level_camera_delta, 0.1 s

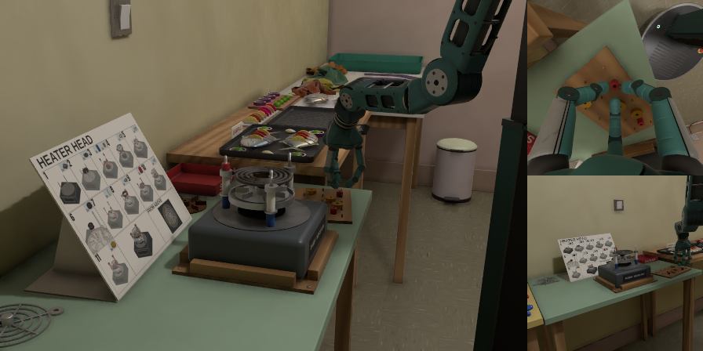R 199 468 1451, 0 100 0, 27 0 -96, 23, tips 0 -20 152, 17 10 152, -17 10 153. Base. Camera 517, 0 30 95, 100 -1 0

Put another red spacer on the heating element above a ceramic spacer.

R500522500500500500499t500500500i500500500m501500500 B500500500
